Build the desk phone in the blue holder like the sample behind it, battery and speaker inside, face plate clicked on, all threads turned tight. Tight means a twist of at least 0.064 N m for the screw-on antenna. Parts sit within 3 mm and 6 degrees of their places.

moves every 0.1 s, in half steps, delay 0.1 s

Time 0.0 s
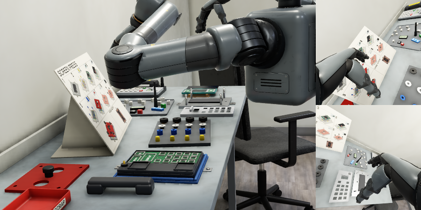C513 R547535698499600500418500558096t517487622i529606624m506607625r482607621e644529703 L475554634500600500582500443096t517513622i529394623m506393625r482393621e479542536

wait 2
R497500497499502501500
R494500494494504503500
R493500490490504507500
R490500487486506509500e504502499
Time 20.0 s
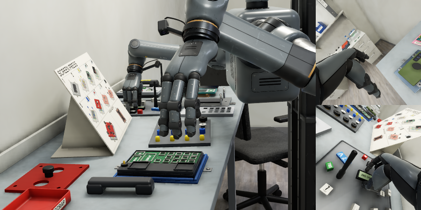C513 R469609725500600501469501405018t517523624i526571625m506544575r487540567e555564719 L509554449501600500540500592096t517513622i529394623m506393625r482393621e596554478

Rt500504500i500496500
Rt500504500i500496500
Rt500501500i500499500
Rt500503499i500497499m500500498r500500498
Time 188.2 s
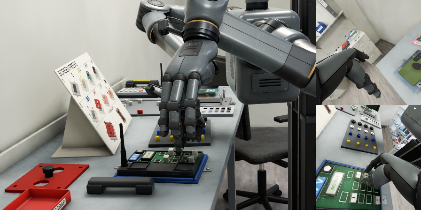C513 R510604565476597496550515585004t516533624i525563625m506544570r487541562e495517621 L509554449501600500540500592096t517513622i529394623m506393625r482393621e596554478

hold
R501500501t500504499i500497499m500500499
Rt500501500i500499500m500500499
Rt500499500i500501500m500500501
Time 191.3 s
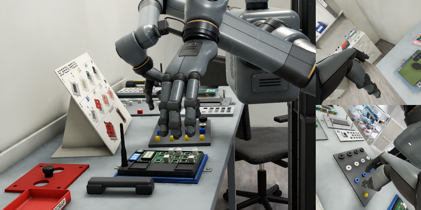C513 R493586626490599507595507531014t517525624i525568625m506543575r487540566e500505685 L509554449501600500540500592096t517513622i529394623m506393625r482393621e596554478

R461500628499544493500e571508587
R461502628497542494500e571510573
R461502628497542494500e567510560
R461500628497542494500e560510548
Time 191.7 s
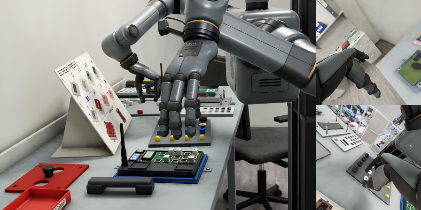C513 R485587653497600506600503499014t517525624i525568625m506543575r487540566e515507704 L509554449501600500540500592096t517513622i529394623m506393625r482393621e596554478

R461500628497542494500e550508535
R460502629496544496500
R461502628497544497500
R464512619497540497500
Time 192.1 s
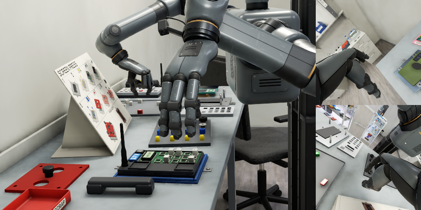C513 R477587681502600502595498467014t517525624i525568625m506543575r487540566e526509713 L509554449501600500540500592096t517513622i529394623m506393625r482393621e596554478

R468522606496534499500
R477534578497524500500
R485544547500516500500e483514494
R492550523500508500500
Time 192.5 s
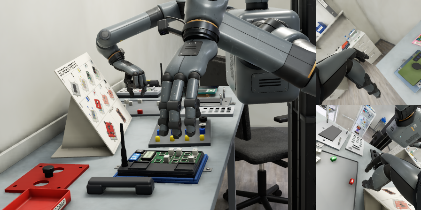C513 R471592701504600498585496447015t517525624i525568625m506543575r487540566e527514715 L509553449501600500540500592096t517513622i529394623m506393625r482393621e596554478

R496546507
R499528501501500501500
R500510500
hold
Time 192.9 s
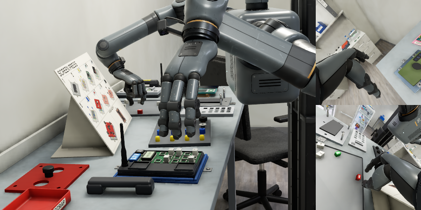C513 R470600703504600498583496445015t517525624i525568625m506543575r487540566e524517713 L509554449501600500540500592096t517513622i529394623m506393625r482393621e596554478

hold
hold
hold
R506512506
R511526511
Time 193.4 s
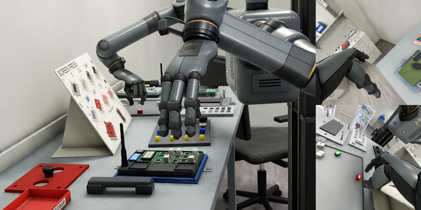C513 R470600703503600498583496445015t517525624i525568625m506543575r487540566e524517714 L509554449501600500540500592096t517513622i529394623m506393625r482393621e596554478

R513530510
R509526508
R504522504
R501520501
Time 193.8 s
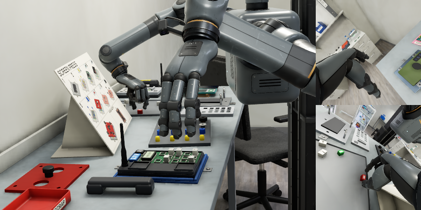C513 R472606705504600498583496445015t517525624i525568625m506543575r487540566e525519714 L509554449501600500540500592096t517513622i529394623m506393625r482393621e596554478

hold
R500504500
hold
Rt500507500i499495500
hold
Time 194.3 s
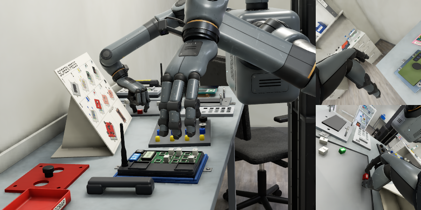C513 R472608705503600498583496445015t517525624i525568625m506543575r487540566e524520714 L509554449501600500540500592096t517513622i529394623m506393625r482393621e596554478

Rt500507500i499494500
Rt500506500i499494500
Rt500506500i499494500
Rt501505498i500496498m500500499
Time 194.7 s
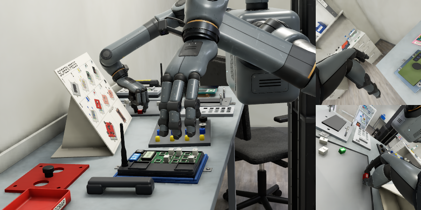C513 R472608705503600498583496445005t517531624i525562625m506543575r487540566e524520714 L509554449501600500540500592096t517513622i529394623m506393625r482393621e596554478

Ri500496498m500500497r500500497
hold
Rm500500497r500500497
Rm500500497r500501498
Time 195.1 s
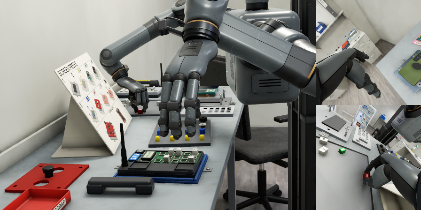C513 R472608705503600498583496445004t517532624i525562625m506544572r487540564e524520714 L509554449501600500540500592096t517513622i529394623m506393625r482393621e596554478

hold
hold
Re506510506
R499500499e511524511
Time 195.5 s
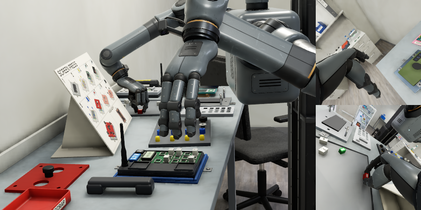C513 R472608705503600498583496445004t517532623i525562625m506544570r487541562e524520714 L509554449501600500540500592096t517513622i529394623m506393625r482393621e596554478

Re513530513
Re510526510
Re516526510
Re516528510
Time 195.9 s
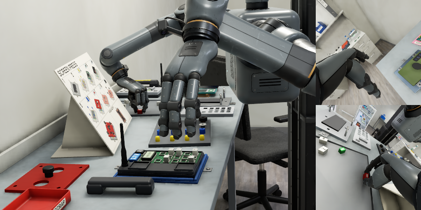C513 R472608705504600498583496445004t517532623i525562625m506544569r487541562e526525716 L509554449501600500540500592096t517513622i529394623m506393625r482393621e596554478

R500498500e511528508
R500484500
R500464500
R500438500
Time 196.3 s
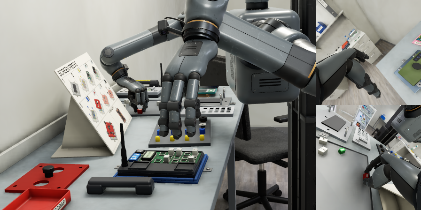C513 R472607705504600498583496445004t517532623i525562625m506544569r487541562e529529718 L509554449501600500540500592096t517513622i529394623m506393625r482393621e596554478

R500420497
R503418469501508499500
R504424431503522500500
R506450397506532500500
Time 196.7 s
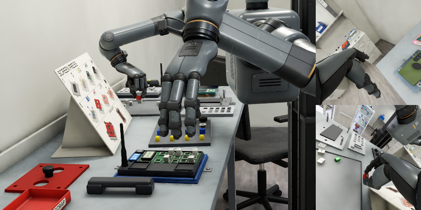C513 R472592703503600498582496443004t517532623i525562625m506544569r487541562e532524719 L509554449501600500540500592096t517513622i529394623m506393625r482393621e596554478

R509476377507538501500
R509496368507540499500
R509500368506542500500
R510502367504542499500
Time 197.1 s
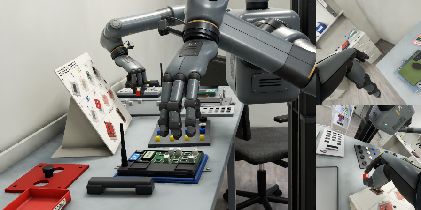C513 R474585678503600503565500424004t517532623i525562625m506544569r487541562e535520719 L509554449501600500540500592096t517513622i529394623m506393625r482393621e596554478

R512502366504542499500
R513502367504542499500e474500489
R514500368506542500500e469500486
R517500368506542497500e463500483
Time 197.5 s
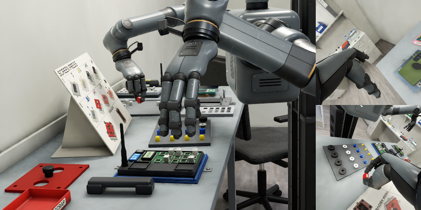C513 R477585650506600506539503408004t517532623i525562625m506544569r487541562e532521718 L509554449501600500540500592096t517513622i529394623m506393625r482393621e596554478

R520502368504542499500
R523502371504542499500
R524502370503542497500
R526502371503542497500e435500452
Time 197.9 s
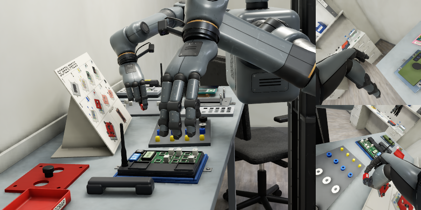C513 R481585623511599509509508401004t517532623i525562625m506544569r487541562e522521713 L509554449501600500540500592096t517513622i529394623m506393625r482393621e596554478

R529502371503542497500
R531500371503542497500
R533500372501542496500
R532510380501540496500
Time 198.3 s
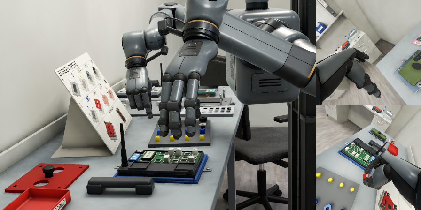C513 R487585596517598508479511403004t517532623i525562625m506544569r487541562e507522701 L509554449501600500540500592096t517513622i529394623m506393625r482393621e596554478

R526520391501536496500
R521532416500526497500
R514544446500518500500
R507550470499510501500e484530468
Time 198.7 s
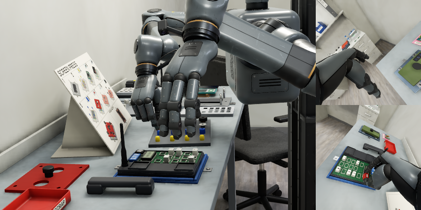C513 R493589573522597505456514411004t517532623i525562625m506544569r487541562e494527683 L509554449501600500540500592096t517513622i529394623m506393625r482393621e596554478

R504548487e491526483
R501534496e497522492
hold
hold
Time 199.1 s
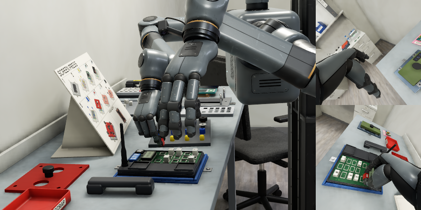C513 R494598569522597503452514413004t517532623i525562625m506544569r487541562e492533679 L509554449501600500540500592096t517513622i529394623m506393625r482393621e596554478

hold
hold
R501510504497504500500
R504522507494506503500
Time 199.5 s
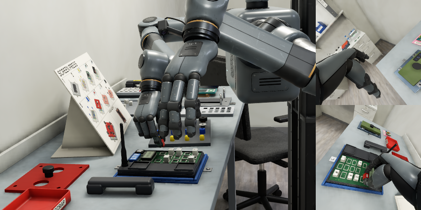C513 R494598569522598503452514413004t517532623i525562625m506544569r487541562e492533679 L509554449501600500540500592096t517513622i529394623m506393625r482393621e596554478

R504522507494504503500
R503516503496502501500
R500512500
R499510499
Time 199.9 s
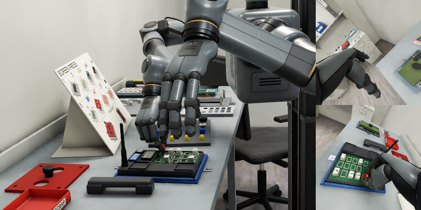C513 R495602570521598499450510414004t517532623i525562625m506544569r487541562e493538681 L509553449501600500540500592096t517513622i529394623m506393625r482393621e596554478

R496506499
R496504499
R497502497
hold
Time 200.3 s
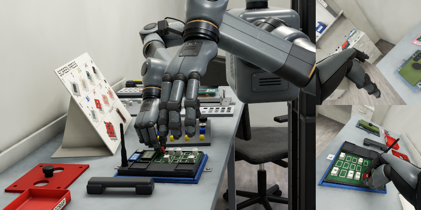C513 R494604569521598499449510414004t517532623i525562625m506544569r487541562e493539681 L509554449501600500540500592096t517513622i529394623m506393625r482393621e596554478

R499500499
Rt501503500r500500499
Rt500501500i500499500
Rt500500499i500501500r500500501
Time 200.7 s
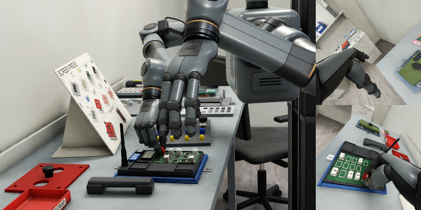C513 R494604569521598499449510414005t517532624i525562625m506544569r487541562e493539681 L509554449501600500540500592096t517513622i529394623m506393625r482393621e596554478

Rt500499499i500502500r500500501
Rt500498500i500503500
Rt500498500i500503500
Rt500496500i500504500
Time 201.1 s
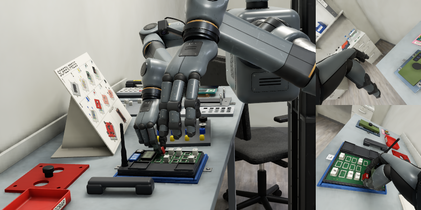C513 R494604569521598499449510414007t517530623i525563625m506544569r487541563e493539680 L509554449501600500540500592096t517513622i529394623m506393625r482393621e596554478

Rm500500502r500499502
Rt500497500m500500504r500499503
Rm500500504
Rm500500503r500500502
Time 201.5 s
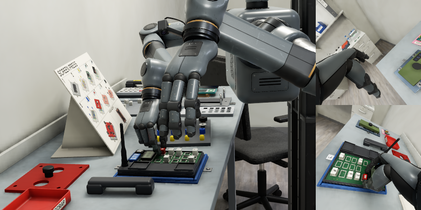C513 R494604569521598499449510414013t516526623i525567625m506543571r487540564e493539680 L509554449501600500540500592096t517513622i529394623m506393625r482393621e596554478

hold
Rm500500501r500500501
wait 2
R497488500
R494470500t500499500i500501500
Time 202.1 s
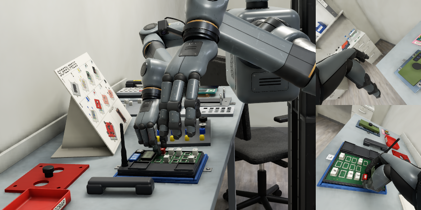C513 R494604569521598499449510414013t516526623i525567625m506543574r487540566e493539680 L509554449501600500540500592096t517513622i529394623m506393625r482393621e596554478

R496448499
R499426499
R499398501e503430508
R499378501e507420507
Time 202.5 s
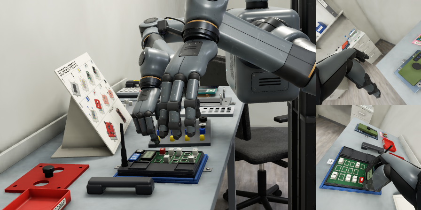C513 R493594569521598499449510414014t516525623i525568625m506543574r487540567e493532681 L509554449501600500540500592096t517513622i529394623m506393625r482393621e596554478

R497370503500502500500e513422507
R494372509e518428510
R478382534501508501500
R462406564501516501500
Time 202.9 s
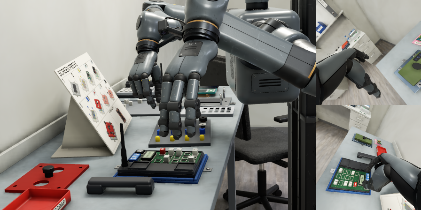C513 R493567570520598498449509415015t516525623i525568625m506543574r487540567e496516683 L509554449501600500540500592096t517513622i529394623m506393625r482393621e596554478

R448444592500522503500
R437476609500526503500
R432494615500528503500
R432500615500528503500
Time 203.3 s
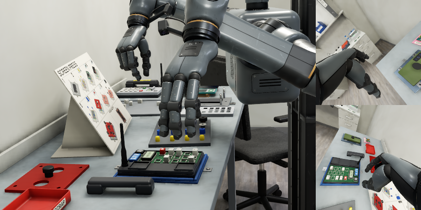C513 R482553587518598495436508423015t516525623i525568625m506543574r487540567e507511698 L509554449501600500540500592096t517513622i529394623m506393625r482393621e596554478

R433502614503528503500e574496559
R433500614503528503500
R433500614503528503500
R436502616503528503500
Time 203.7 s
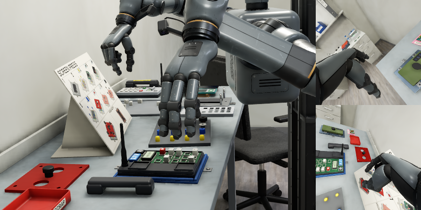C513 R468553612514599492421506439015t516525623i525568625m506543574r487540567e523511711 L509554449501600500540500592096t517513622i529394623m506393625r482393621e596554478

R439500619503528506500
R444500619503530506500
R453500619504530504500
R459500625503532503500
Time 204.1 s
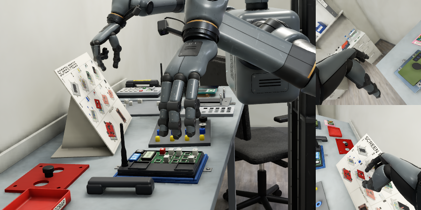C513 R454553637509599491410504457015t516525623i525568625m506543574r487540567e535511717 L509554449501600500540500592096t517513622i529394623m506393625r482393621e596554478

R467500628503534503500
R474500629504534504500
R485500629504534504500
R497500632504534504500
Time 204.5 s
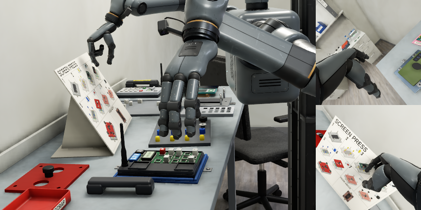C513 R447553664505599491402503480015t516525623i525568625m506543574r487540567e547511720 L509554449501600500540500592096t517513622i529394623m506393625r482393621e596554478

R507500630506534503500
R515500630506534503500
R527500630506536503500
R536498626506536503500
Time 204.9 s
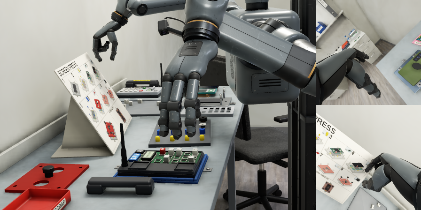C513 R447553693500600493400501505015t516525623i525568625m506543574r487540567e559508721 L509554449501600500540500592096t517513622i529394623m506393625r482393621e596554478

R546498621504534501500e562490491
R552500621504534501500e558494490
R553500620504534501500
R555502621506534500500
